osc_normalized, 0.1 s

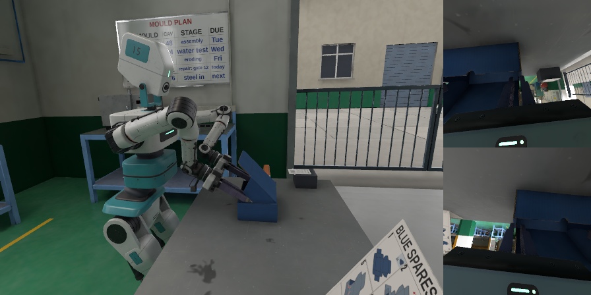R 504 -138 103, 86 0 -51, 3 100 4, 17. L 503 85 102, 86 -1 -51, -2 100 -5, 17. Base. Camera 610 -1092 544, -19 95 -23, 98 19 -4

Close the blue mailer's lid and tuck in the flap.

[-0.033, -0.090, 0.028, 0.000, 0.141, -0.002, 0.74, -0.032, 0.078, 0.022, 0.009, 0.134, 0.002, 0.74, 0.000, 0.000, 0.000]
